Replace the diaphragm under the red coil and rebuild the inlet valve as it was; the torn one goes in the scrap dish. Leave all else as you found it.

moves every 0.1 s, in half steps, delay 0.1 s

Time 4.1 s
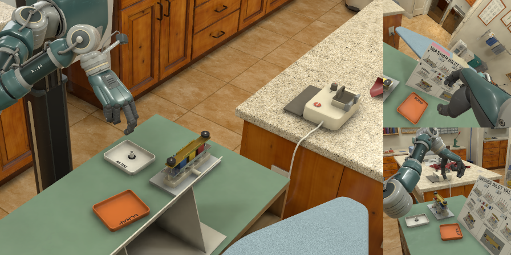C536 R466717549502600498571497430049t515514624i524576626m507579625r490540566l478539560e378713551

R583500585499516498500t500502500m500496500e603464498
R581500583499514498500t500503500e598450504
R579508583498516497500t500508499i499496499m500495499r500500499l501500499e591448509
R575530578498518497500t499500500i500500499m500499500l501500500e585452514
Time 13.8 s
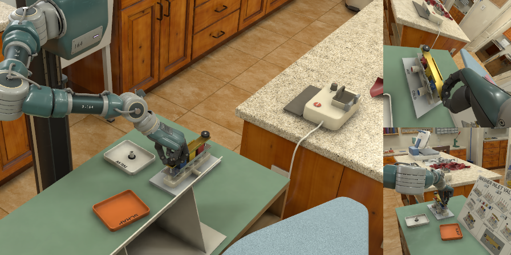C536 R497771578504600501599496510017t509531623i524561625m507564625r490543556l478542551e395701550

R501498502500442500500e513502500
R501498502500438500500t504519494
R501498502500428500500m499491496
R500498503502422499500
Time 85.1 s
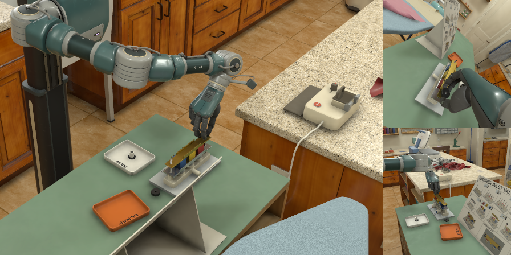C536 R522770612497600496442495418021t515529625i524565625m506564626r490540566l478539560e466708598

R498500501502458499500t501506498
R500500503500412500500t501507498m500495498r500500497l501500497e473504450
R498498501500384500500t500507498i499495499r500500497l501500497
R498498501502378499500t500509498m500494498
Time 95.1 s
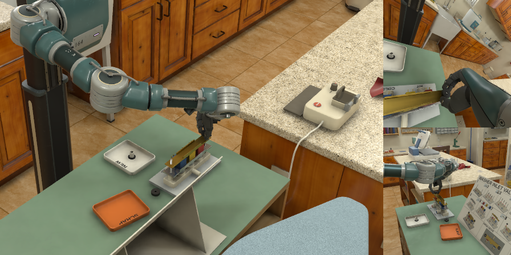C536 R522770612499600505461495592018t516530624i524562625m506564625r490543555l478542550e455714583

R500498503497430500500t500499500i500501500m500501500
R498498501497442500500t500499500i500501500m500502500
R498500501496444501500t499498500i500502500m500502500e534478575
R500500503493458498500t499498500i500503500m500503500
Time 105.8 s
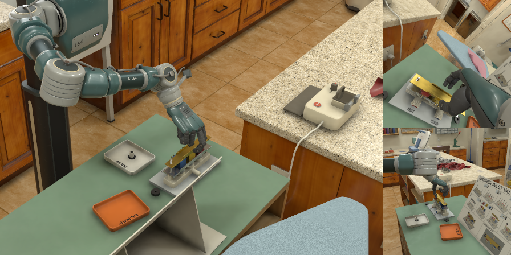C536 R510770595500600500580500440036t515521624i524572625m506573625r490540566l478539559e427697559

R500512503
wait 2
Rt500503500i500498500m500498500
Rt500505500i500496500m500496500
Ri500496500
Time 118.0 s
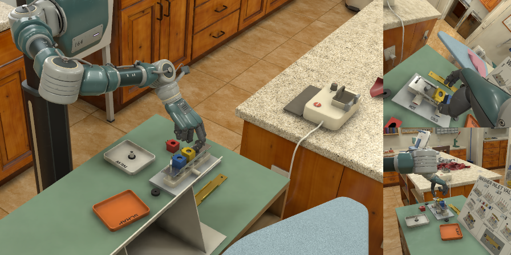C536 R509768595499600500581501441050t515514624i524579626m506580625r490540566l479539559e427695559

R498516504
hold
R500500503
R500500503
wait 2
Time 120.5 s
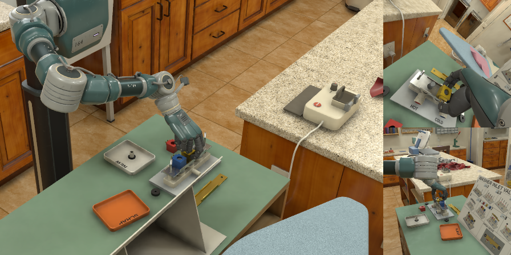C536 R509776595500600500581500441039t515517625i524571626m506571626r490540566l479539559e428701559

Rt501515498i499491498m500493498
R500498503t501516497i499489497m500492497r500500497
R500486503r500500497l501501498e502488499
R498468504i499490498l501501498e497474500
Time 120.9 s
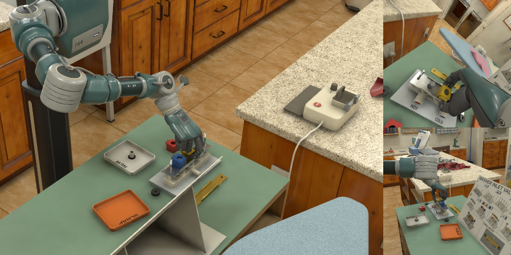C536 R509776595500600500581500441036t514519624i524570626m507570625r490540562l479539556e428701559

R498440504m499493498r500500497l501501498
R493424508l500500498
R479430525r500501497l500500498
R461452544
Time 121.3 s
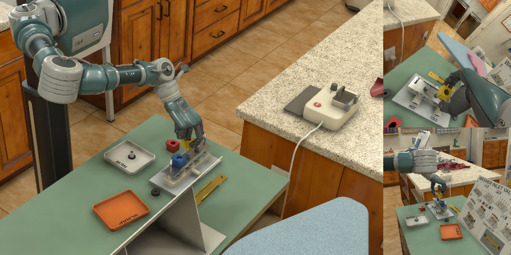C536 R508764596500600500581500441036t514519624i524569626m506570625r490540559l479540554e426694558

R444478565r500501498l500501498e502484503
R436500574e515494509
R438532570e520520509
R449562558r499501499l500501499e525540509
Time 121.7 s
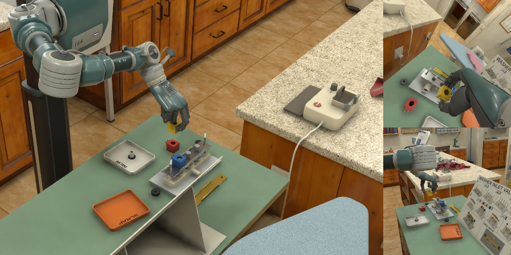C536 R496760609500600500581500441036t514519624i524569626m506570625r490541557l479541552e427691559

R469588535e525558509
R487598516
R495600507e511562507
R498586504e509550508
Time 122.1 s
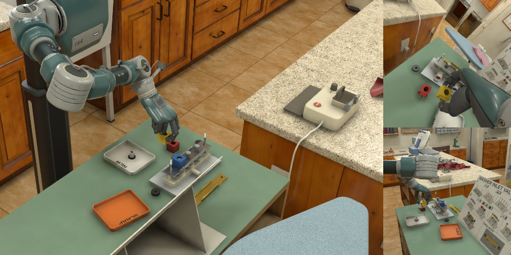C536 R490779615500600500581500441036t514518624i524569626m506570625r490542556l478542551e431702561

R500562503
R500540503
R498520501
R500506503
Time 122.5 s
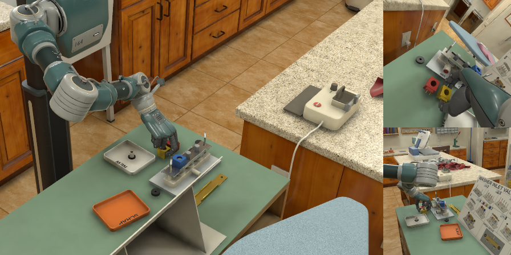C536 R490791615500600500581500441036t514518624i524569626m506570625r490542556l478542551e433710562

hold
R500500503
hold
hold
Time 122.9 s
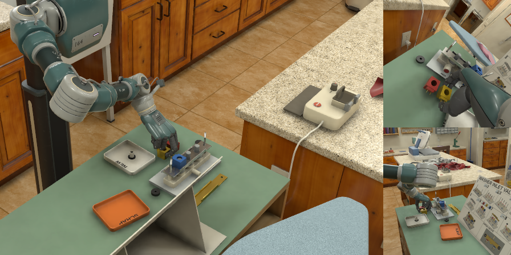C536 R490792615500600500581500441036t514518624i524569626m506570625r490542556l478542551e433711562

hold
hold
R500502503m500494498r500501499
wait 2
Rt501512498i499492498m500496499
Rt500504500i500497500m500498500
Rt500499500i500501500m500501500
Rt500499500i500502500m500501500
Rt500499500i500502500m500502500
Rt500498500i500502500m500503500
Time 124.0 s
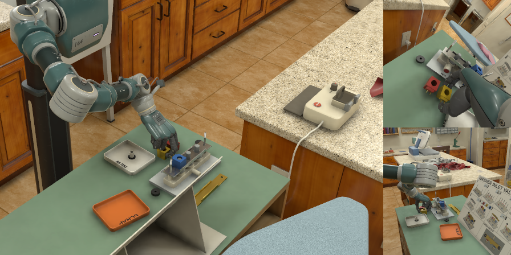C536 R490792615500600500581500441040t514516625i524571626m506571625r490543556l478542551e433711562

Rt500495500i500506500m500507500r500499502l500499501
Rt501496500i500507500m500506500
Rt501499500r500500505l500499504
Rt501503500r500499503l501498506
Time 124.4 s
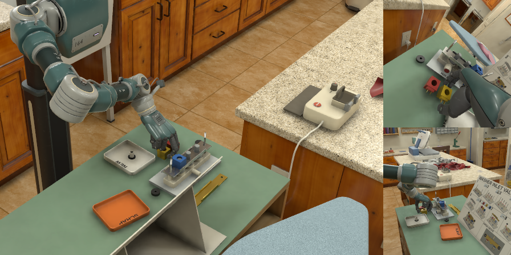C536 R490792615500600500581500441050t514512625i524577626m506578625r490542557l478541552e433711563

R500496503r500499507
R500482503l500500503
R500462503r500499505l500500502
R498430501r500500502e495454494
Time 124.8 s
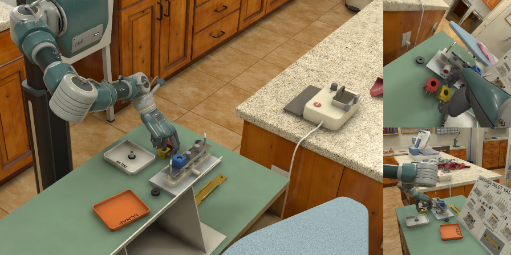C536 R490790615500600500581500441048t515515625i524578626m506578625r490541564l478540558e433711562

R502404499t500499500i499501500m500502500l501499502e491432489
R507394487
R515402470
R524428440t500499500
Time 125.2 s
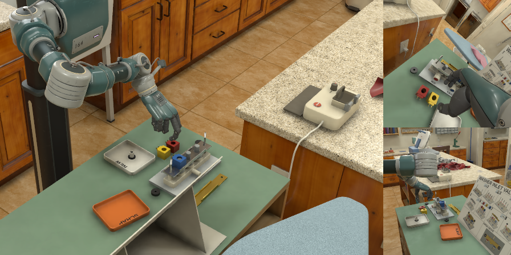C536 R491770613500600500581500441050t515515625i524579626m506580625r490540566l479539559e430699560

R535460416e448468480
R541484404e452482482
R540496409e459494484
R528516432e474510490
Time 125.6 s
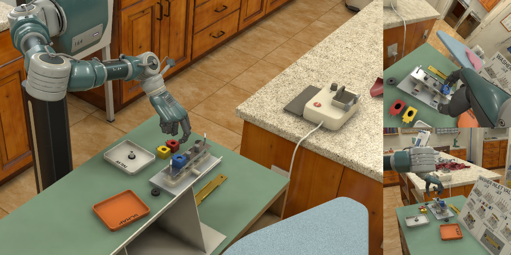C536 R499763595499600500581501441051t515514625i523579626m506580625r490540566l479539560e420691556

R518528455
R508536481
R502534496
R500522503
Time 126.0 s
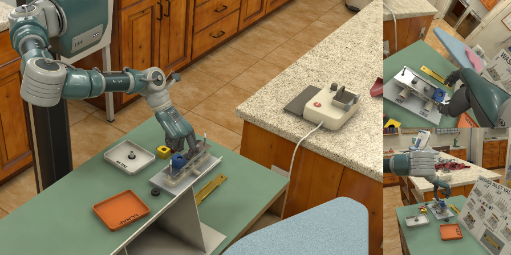C536 R502769587500600500581501441051t515514625i523579626m506580625r490540566l479539560e417694554

R500510503
R500502503
hold
hold
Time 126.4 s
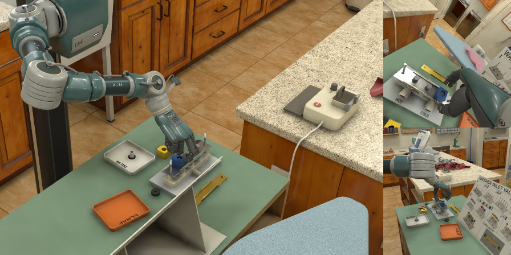C536 R502771586500600500581500441051t515514625i523579626m506580625r490540566l479539560e417696555

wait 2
R498512504
R498524504
R498526504
R498520504
R498512504
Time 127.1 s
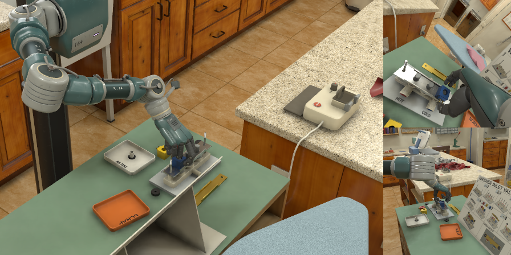C536 R502775587500600500581500441051t515514625i523579626m506580625r490540566l479539560e418699555

hold
hold
Rt500503500i500497500m500497500
Rt500505500i500494500m500495500
Rt500505500m500495500
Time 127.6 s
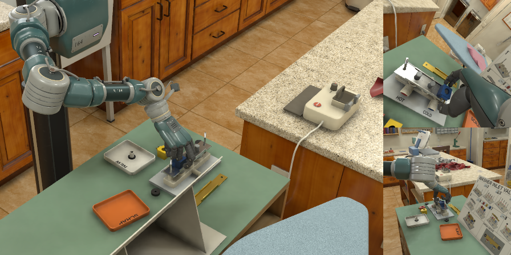C536 R502776587500600500581500441050t515514625i523579626m506580625r490540566l479539560e418700555

Rt500505500i500493499m500495500
Rt500505500i500493499m500495500
Rt500499500i500498500m500495500
Rt500501500i500499500m500499500
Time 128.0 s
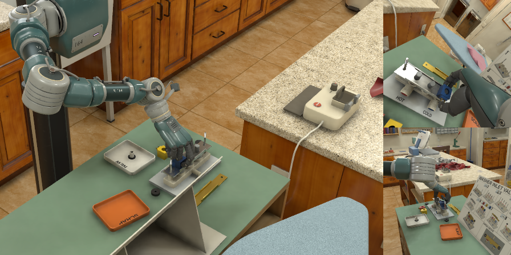C536 R502776587500600500581500441039t515519625i524572626m506573625r490540566l479539560e418700555

R500498503t501507498i500497499m500498499l500500499
Rt501514498i499494499m500497499r500500497l500500497
Rt501517497i499492498m500494498l501500497
R500496503t501515497r500500497
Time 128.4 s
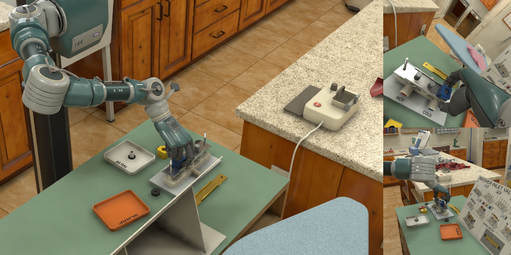C536 R502776587500600500581500441038t515520624i524572625m506573625r490540565l479539559e418700555

R500484503i499491498m500493498r500500497l501501498e497486500
R500466503l501500498e497474500
R500438503r500500497l500500498
R493416501r500500497l500500498
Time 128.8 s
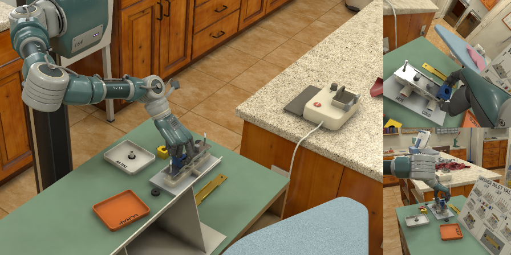C536 R502773587500600500581500441036t515521624i524572625m507572625r490540562l479540555e418697555

R468424492
R441446483r500501497l500501498
R415474476e407486482
R401498471e395500486
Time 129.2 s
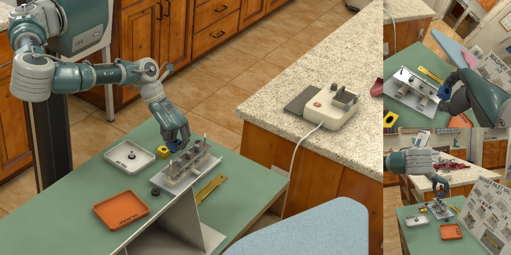C536 R496759585500600500581500441036t515521624i524572625m507572625r490540559l479540553e409690552

R405532473r500501499l500501499
R421560478
R453588489
R479604496r499501499l500501499e498548497
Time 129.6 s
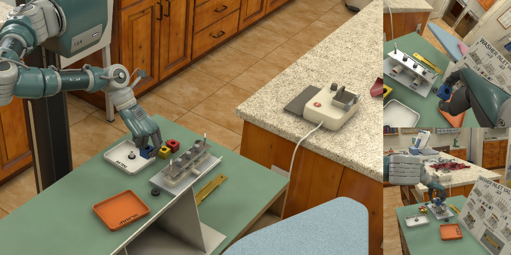C536 R477764578500600500581500441036t515521624i524572625m507572625r490542557l478541552e388693550

R496604501e518544501
R498592504e518542501
R498568504e515538503
R497544502e506522501
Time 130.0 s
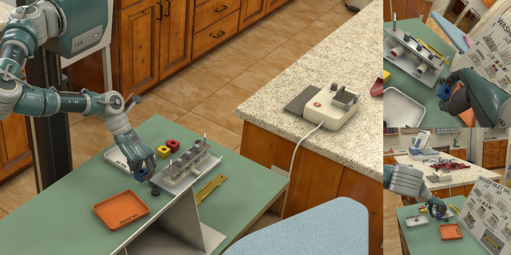C536 R474785578500600500581500441036t515521624i524572625m507572625r490542556l478542551e390703550

R498524501
R500508503
hold
hold
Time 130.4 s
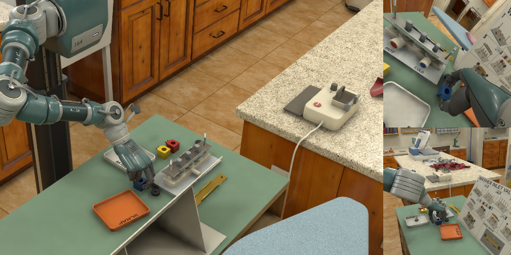C536 R474792578500600500581500441036t515521624i524572625m507572625r490542556l478542551e392706550

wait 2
Rt501511498i500493499m499495498
Rt500504500i500498500m500498500
Rt500499500i500501500m500501500
Rt500499500i500501500m500501500
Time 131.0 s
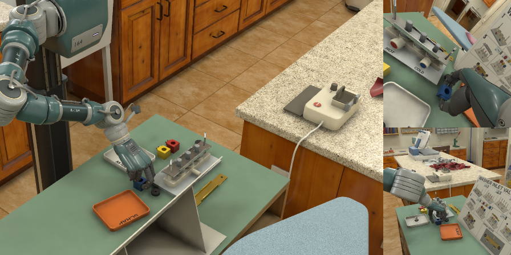C536 R474792578500600500581500441037t515520624i524572626m506572625r490542556l478542551e392706550

R500500503t500499500i500502500m500502500
Rt500498500i500503500m500503500
Rt500496500i500504500m500504500
hold
Rt500498500i500502500m500502500r500498502l500499501
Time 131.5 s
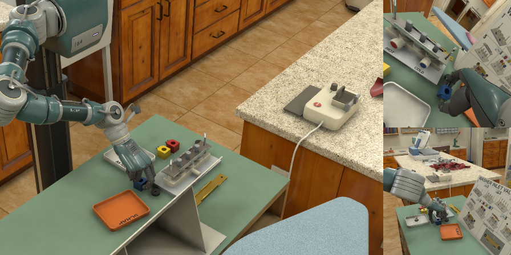C536 R474792578500600500581500441044t515517624i524576626m506576625r490542556l478542551e392706550

Rr500498506l501498505
R500496503i500501500r500500505l500498503
R500482503r500500503l501498506
R500462503r500500502
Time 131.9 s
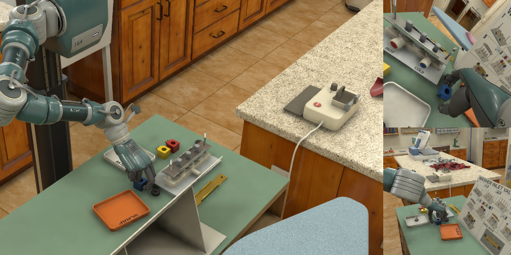C536 R474792578500600500581500441048t514515624i524578626m506578625r490541561l478540554e392706550

R500432503r500500502l501499504
R502408503m500501500r500500502e480454498
R513396507r500500502
R529402518r500500502l500500501
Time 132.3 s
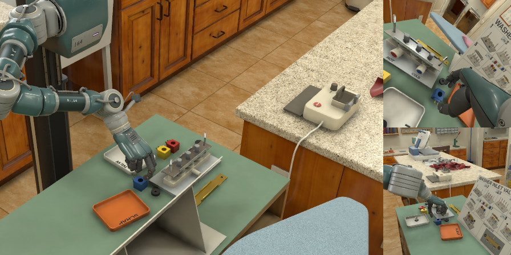C536 R474779577500600500581500441048t514515624i524578626m506578625r490541563l479539559e388700550

R558428531r500500502e559462504
R582456542e597472510
R599480547r500499501e616484518
R600494549e614494525
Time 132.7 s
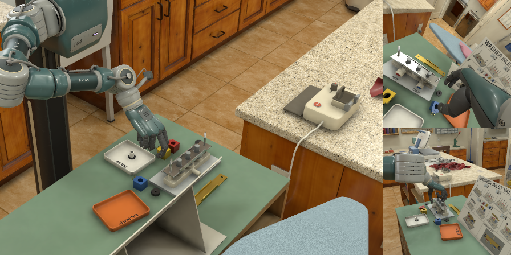C536 R485763583500600500581500441049t514515624i524578626m506579625r490541565l478539560e399692551

R594500548e605500529
R583504544e592508532
R559520532e567516526
R533540520
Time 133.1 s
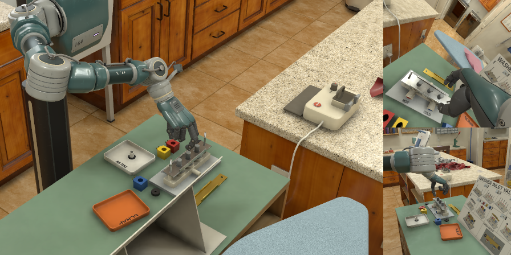C536 R505763592499600500581501441049t514515624i524578626m506579625r490540566l478539560e422691557

R515544509
R502538503
R500522503
R500510503
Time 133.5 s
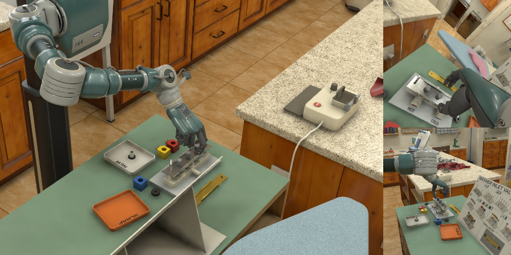C536 R510771594500600500581500441049t514515624i524578626m506579625r490540566l478539560e428697559

hold
hold
hold
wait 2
R498518504
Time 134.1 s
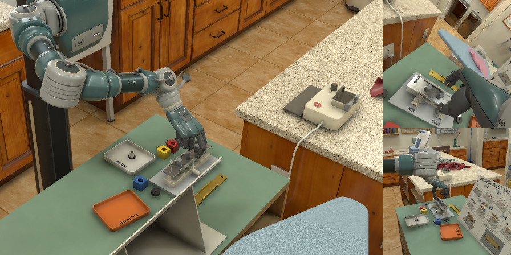C536 R510773594500600500581500441049t514515624i524578626m506579625r490540566l478539560e428698559

R498534504
R498540504
R500532503e509512505
R500518503e504504502
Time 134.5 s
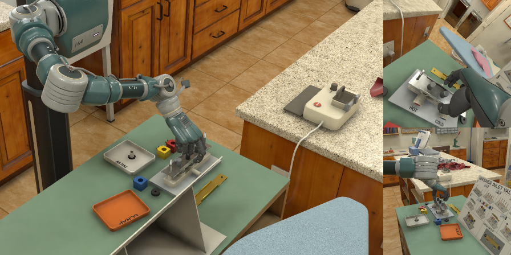C536 R510779595500600500581500441049t514515624i524578626m506579625r490540566l478539560e428701559

R500504503
hold
Rt501503500i500497500m500497500
Rt501505500i500494500m500495500
Rt500505500m500495500
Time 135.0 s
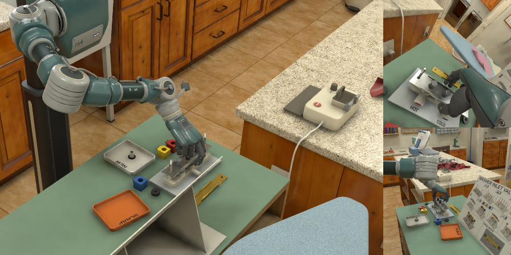C536 R510780595500600500581500441048t515515624i524578626m506578625r490540566l478539560e429702559

Rt500505500i500494500m500495500
Rt500504500i500494500m500495500
Rt500499500i500499500m500495500
Rt500501500i500498500m500499500
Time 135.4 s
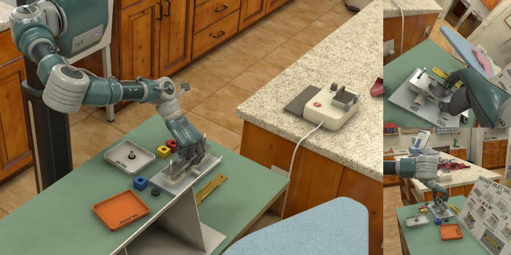C536 R510780595500600500581500441037t515519625i524571626m506572626r490540566l478539560e429702559

Rt500509499i499495499m500497499r500500499l501501499
Rt501517497i499492498m500495498r500500497l501500497
Rt502521495i499490497m499492497
R500498503i499490497r500500497l501500497
R500484503t502520495i499488497m499491497r500500497l501501497
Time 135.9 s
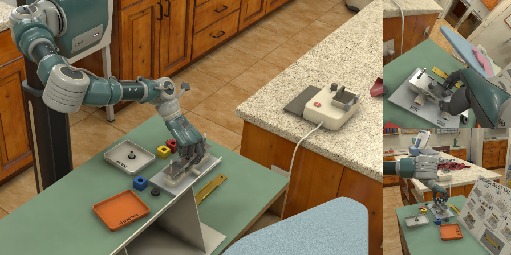C536 R510781595500600500581500441035t515521624i524571625m506571625r490540563l479539557e429702559

R500462503
R500430503t501520495r500500497l500500498
R500404500r500501497l500500498e486444496
R504394499
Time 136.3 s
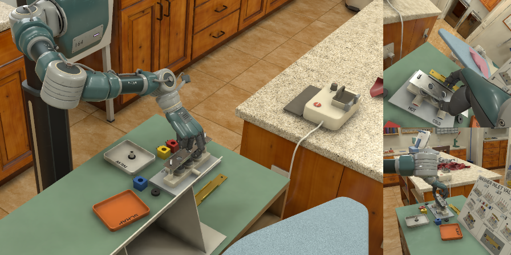C536 R510771595500600500581500441035t515521624i524570625m506571625r490540560l479540554e428698559

R512402493
R533432474r500501498l500501498
R556462451e511486507
R576486435e526498513
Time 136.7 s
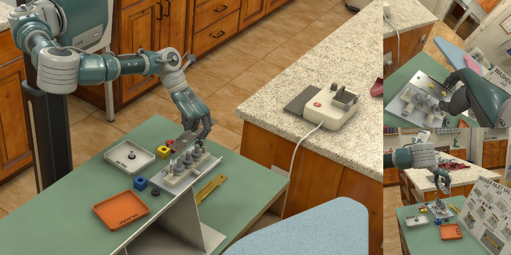C536 R514754591500600500581500441035t514521624i524570625m506571625r490541557l479540552e426688559

R584498429t502520495r500501499l500501499e532510515
R584514429e541524519
R578532431e546534522
R563562445r499501499e544544524
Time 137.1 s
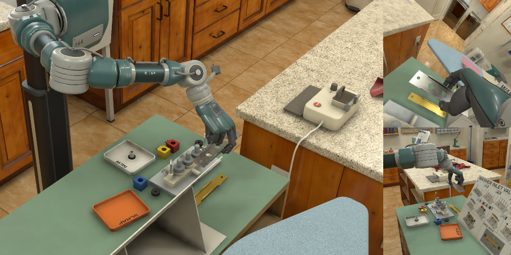C536 R532755575499600501581501441035t514521624i524570625m506571625r490542556l478541551e432690562

R544588462
R524606481
R508612494
R498610501e515562516
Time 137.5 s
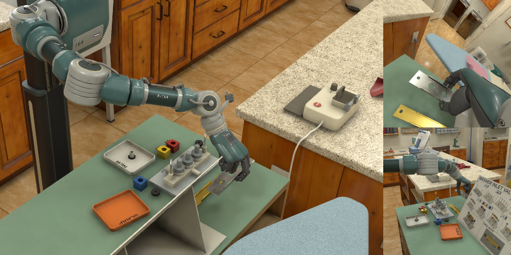C536 R540774568499600501581501441035t514521624i524570625m506571625r490543556l478542551e440700566

R497600505e518556519
R497576505e514544517
R498550504
R498524504
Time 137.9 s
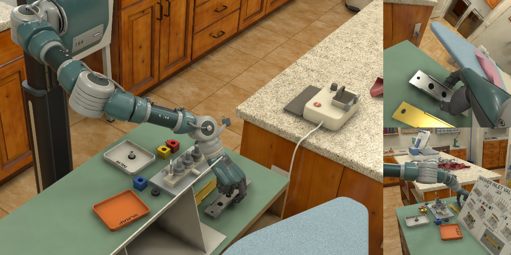C536 R540793567500600500581501441035t514521624i524570625m506571625r490543556l478542551e443711569

R498508504
hold
hold
R500498503t503520495m500491497
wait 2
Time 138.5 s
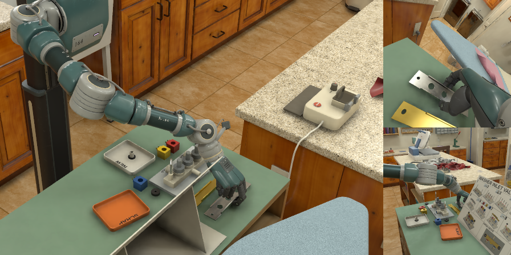C536 R540794568500600500581500441035t515521624i524570625m506571625r490543556l478542551e443713570

hold
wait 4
Rt502515497i498492498m500494498
Rt500504500i500498500m500498500
Rt500499500i500501500m500501500
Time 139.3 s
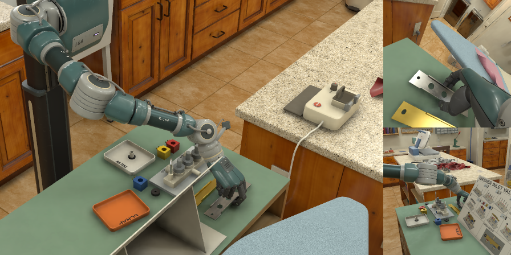C536 R540794568500600500581500441035t515520624i524570625m506571625r490543556l478542551e443713570

Rt500499500i501502500m500502500
Rt500499500i500502500m500503500
Rt500499500i500503500m500503500
Rt500497500i500504500m500504500
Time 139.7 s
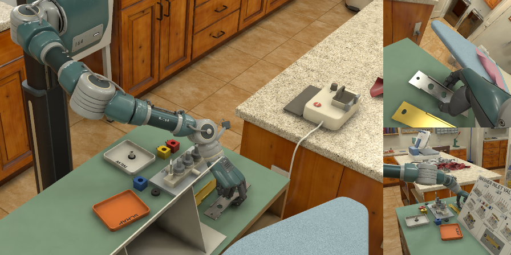C536 R540794568500600500581500441040t515518625i524572625m506573625r490543556l478542551e443713570

Rt500496499
Rt500498500
hold
R500496503t500501500
R498484504i500501500m500501500r500498502l500499501
